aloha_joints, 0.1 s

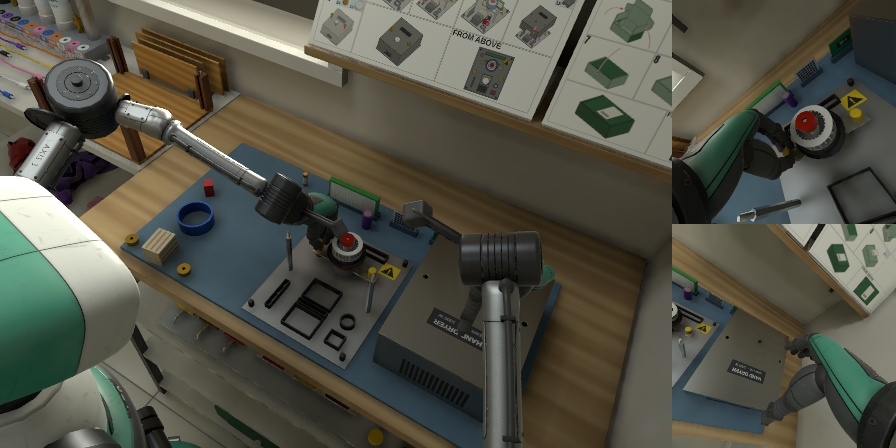R joints 128 54 -91 96 87 -77 33, 581 -208 259, 0 -1 -100, 98 19 0, 96, tips 15 -12 123, 21 106 124, 4 106 125, -13 107 122, -28 104 102. L joints 127 37 -121 108 67 -70 97, 567 135 59, 0 0 -100, -94 -35 0, 8, tips 15 -34 124, 24 -54 126, 6 -59 125, -10 -42 56, -22 -41 51. Torso joints 187. Base. Camera 179 -357 811, 44 50 -75, 78 -62 4
[2.222, 0.651, -2.108, 1.890, 1.163, -1.229, 1.685, 0.08, 0.015, -0.034, 0.124, 0.024, -0.054, 0.126, 0.006, -0.059, 0.125, -0.010, -0.042, 0.056, -0.022, -0.041, 0.051, 2.225, 0.940, -1.594, 1.680, 1.525, -1.343, 0.579, 1.00, 0.015, -0.012, 0.123, 0.021, 0.106, 0.124, 0.004, 0.106, 0.125, -0.013, 0.107, 0.122, -0.028, 0.104, 0.102, 0.187, 0.000, 0.000, 0.000]

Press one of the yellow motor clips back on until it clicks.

[2.255, 0.645, -2.121, 1.889, 1.192, -1.224, 1.677, 0.00, 0.016, -0.043, 0.122, 0.023, -0.050, 0.124, 0.006, -0.055, 0.124, -0.010, -0.044, 0.056, -0.022, -0.042, 0.050, 2.229, 0.939, -1.593, 1.679, 1.526, -1.346, 0.578, 1.00, 0.015, -0.012, 0.123, 0.021, 0.106, 0.124, 0.004, 0.106, 0.125, -0.013, 0.107, 0.122, -0.028, 0.104, 0.102, 0.186, 0.000, 0.000, 0.000]
